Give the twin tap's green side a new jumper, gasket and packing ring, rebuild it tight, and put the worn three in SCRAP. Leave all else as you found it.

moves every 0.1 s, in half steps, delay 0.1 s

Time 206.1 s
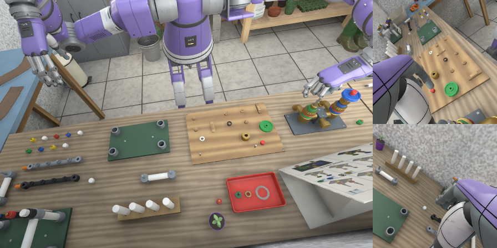C558 R396588361500600500514500401096t515488623i521606624m504606625r487607622e372600422 L597622348500600500599500516036t516488613i516417618m506457575r490460566e619573421

L407538486499460502500t500493498i501507496
L402544486499460502500t500496499i501506498m500500498r500500499e503500503
L404544487499460502500t500501500i500503500m500500499r500500501e497496490
L402544486498460499500t500499500i500503501r500500501e494492478
L404544487498460499500m500500501e490492466
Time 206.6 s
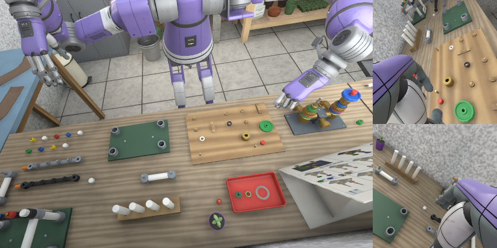C558 R396588361500600500514500401096t515488623i521606624m504606625r487607622e372600422 L573631345500600500587500549019t517477606i517429607m506456573r490460565e619573422

L402544486497458501500t500497499i501504499r500500499e483484452
L402544486499458502500t500499500i500500499r500499500e476482436
Re501500498 L404542487499462502500i500499500e471500428
L404544487500462500500e465522421
L403544484497460501500
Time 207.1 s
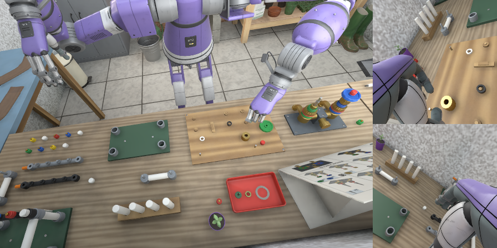C558 R396588361500600500514500401096t515488623i521606624m504606625r487607622e372600422 L549642341501600501565499576016t517475606i517431607m506456574r490459566e615571409

L403544484497458501500r500501500
L405542485497458501500
L403542484499458502500e421548407
L402542486499458502500e409548411
L407540486498460499500e399550420
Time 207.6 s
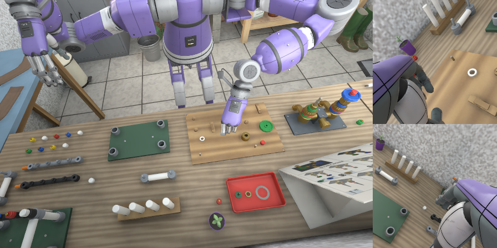C558 R396588361500600500514500401096t515488623i521606624m504606625r487607622e372600422 L524653337500600500535500594017t517475607i517431608m506456574r490460566e600581386

L414538489498464499500e404548435
L427538489499470502500e412544451
L451540493499478502500e439536471
L474538496500488500500
L491536501
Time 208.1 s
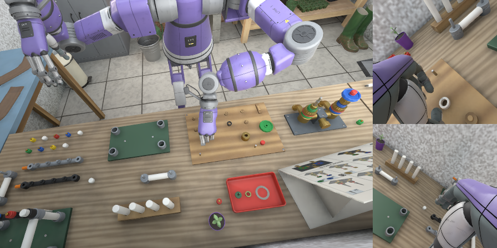C558 R396588361500600500514500401096t515488623i521606624m504606625r487607622e372600422 L504663334500600500506500600017t517475607i517431608m506456574r490460566e578592371

L498526499
L500514500
L500504500
hold
hold
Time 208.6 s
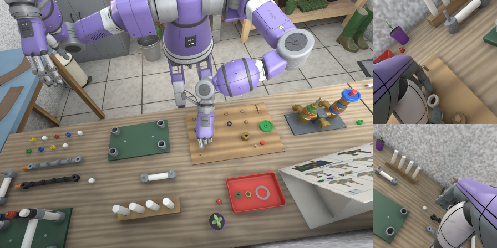C558 R396588361500600500514500401096t515488623i521606624m504606625r487607622e372600422 L503668334500600500504500600017t517475607i517431608m506456574r490460566e575596370

Lt501496500i500504500
Lt501495500i500505500
hold
Li500505500
Lt500499500i501505500
Lt500498500i501505500
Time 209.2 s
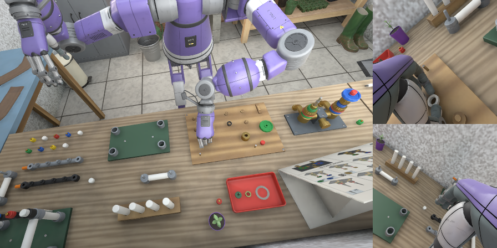C558 R396588361500600500514500401096t515488623i521606624m504606625r487607622e372600422 L503668334500600500505500600009t518470607i518437608m506457574r490460566e575596370

Lt500497500i501505500
Lt500500499i500501499
Lt500498498i500502498m500500498r500499498
L500502500t501495497i501504497m500500497r500500497
Lm500500497r500500497
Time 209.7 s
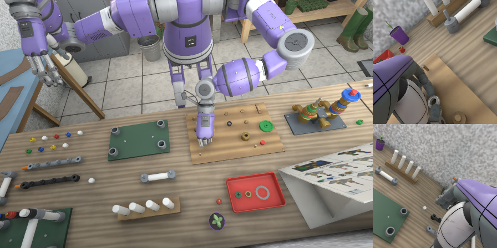C558 R396588361500600500514500401096t515488623i521606624m504606625r487607622e372600422 L503668334500600500505500600007t518470606i518439607m506456573r490460565e575596370

L500502500t501495498i501507498m500500497r500500497
Lt500495498m500500497r500500497
Lm500500497r500500497
Lm500500497r500500497
hold
